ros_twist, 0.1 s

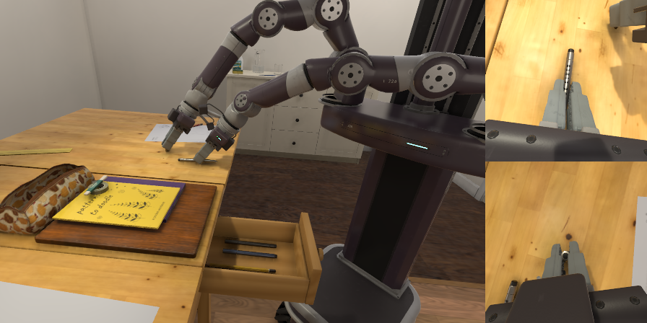R 473 -546 157, 53 -20 -82, -35 -94 1, 11. L 430 -412 149, 46 -42 -79, -71 -71 -4, 10. Camera 821 219 492, -61 -67 -43, -76 65 6

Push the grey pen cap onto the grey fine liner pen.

right_twist: {linear: {x: 0.007, y: 0.010, z: 0.115}, angular: {x: 0.01, y: 0.01, z: 0.18}}
right_gripper: {position: 0.000}
left_twist: {linear: {x: 0.011, y: 0.022, z: 0.129}, angular: {x: 0.16, y: -0.09, z: -0.18}}
left_gripper: {position: 0.000}
